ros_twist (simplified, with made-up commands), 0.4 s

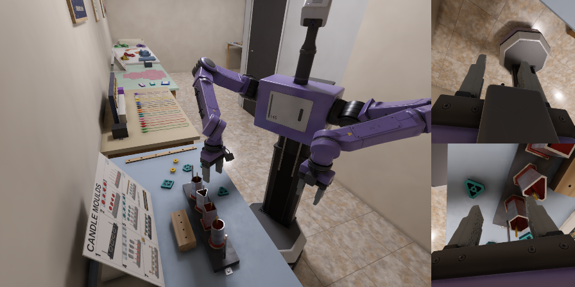R 523 -95 165, 1 0 -100, 100 3 1, 67. L 399 239 187, 0 0 -100, -10 -99 0, 51. Base. Camera 1024 341 718, -65 -55 -52, -66 75 3

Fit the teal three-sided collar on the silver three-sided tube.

right_twist: {linear: {x: -0.117, y: -0.006, z: -0.184}, angular: {x: 0.00, y: -0.01, z: -0.05}}
right_gripper: {position: 0.071}
left_twist: {linear: {x: 0.000, y: 0.000, z: 0.000}, angular: {x: 0.00, y: 0.00, z: 0.00}}
left_gripper: {position: 0.051}
cmd_vel: {linear: {x: 0.000, y: 0.000}, angular: {z: 0.000}}
